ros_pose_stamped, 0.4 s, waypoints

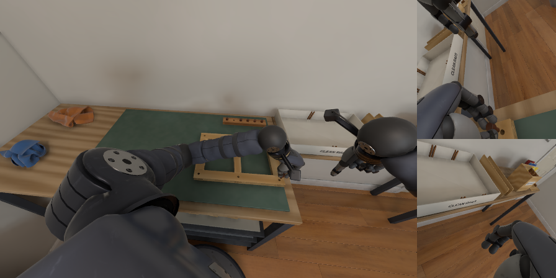R 569 -65 171, 0 0 -100, 94 -34 0, 57, tips 15 10 124, 24 82 125, 7 83 125, -10 41 66, -22 39 59. L 499 54 75, 0 0 -100, -82 57 0, 5, tips 15 -36 125, 24 -56 125, 6 -57 126, -10 -42 56, -22 -42 51. Base. Camera 107 56 561, 49 48 -73, 70 -71 0
right_pose: {position: {x: 0.5687, y: -0.0650, z: 0.1706}, orientation: {x: -0.819, y: -0.574, z: 0.002, w: 0.000}}
right_gripper: {position: 0.0572}
right_thumb: {thumb_x: 0.0148, thumb_y: 0.0103, thumb_z: 0.1243}
right_index: {index_x: 0.0235, index_y: 0.0823, index_z: 0.1252}
right_middle: {middle_x: 0.0065, middle_y: 0.0827, middle_z: 0.1250}
right_ring: {ring_x: -0.0098, ring_y: 0.0405, ring_z: 0.0660}
right_little: {little_x: -0.0216, little_y: 0.0393, little_z: 0.0591}
left_pose: {position: {x: 0.4986, y: 0.0537, z: 0.0745}, orientation: {x: 0.463, y: -0.886, z: 0.001, w: 0.001}}
left_gripper: {position: 0.0053}
left_thumb: {thumb_x: 0.0151, thumb_y: -0.0363, thumb_z: 0.1245}
left_index: {index_x: 0.0236, index_y: -0.0564, index_z: 0.1255}
left_middle: {middle_x: 0.0057, middle_y: -0.0568, middle_z: 0.1260}
left_ring: {ring_x: -0.0104, ring_y: -0.0423, ring_z: 0.0563}
left_little: {little_x: -0.0217, little_y: -0.0421, little_z: 0.0510}
base: {forward: 0.0000, left: 0.0000, turn_left: 0.000}

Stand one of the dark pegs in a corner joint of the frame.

right_pose: {position: {x: 0.5688, y: -0.0648, z: 0.1705}, orientation: {x: -0.819, y: -0.574, z: 0.002, w: 0.000}}
right_gripper: {position: 0.0571}
right_thumb: {thumb_x: 0.0149, thumb_y: 0.0104, thumb_z: 0.1243}
right_index: {index_x: 0.0235, index_y: 0.0825, index_z: 0.1252}
right_middle: {middle_x: 0.0065, middle_y: 0.0823, middle_z: 0.1249}
right_ring: {ring_x: -0.0098, ring_y: 0.0406, ring_z: 0.0661}
right_little: {little_x: -0.0213, little_y: 0.0393, little_z: 0.0585}
left_pose: {position: {x: 0.4995, y: 0.0543, z: 0.0584}, orientation: {x: 0.462, y: -0.887, z: 0.001, w: 0.001}}
left_gripper: {position: 0.0000}
left_thumb: {thumb_x: 0.0143, thumb_y: -0.0453, thumb_z: 0.1215}
left_index: {index_x: 0.0227, index_y: -0.0525, index_z: 0.1242}
left_middle: {middle_x: 0.0055, middle_y: -0.0512, middle_z: 0.1238}
left_ring: {ring_x: -0.0106, ring_y: -0.0424, ring_z: 0.0564}
left_little: {little_x: -0.0210, little_y: -0.0412, little_z: 0.0514}
